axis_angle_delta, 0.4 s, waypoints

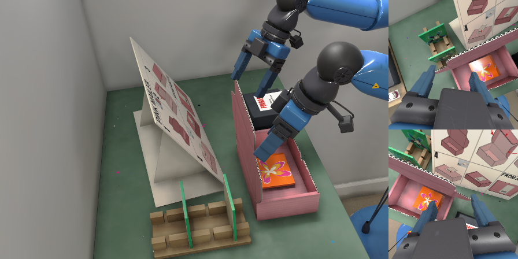R 586 -115 227, 50 15 -85, 54 -83 17, 75. L 588 110 227, 50 -14 -85, -53 -83 -17, 75. Base. Camera 750 745 815, -2 -77 -64, -99 10 -10

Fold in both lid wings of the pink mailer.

right position: 0.9 0.5 -1.0
left position: 0.6 0.2 -1.0; rotation: -0.70 -0.03 0.71 0.4
base: 0.0 0.0 0.0
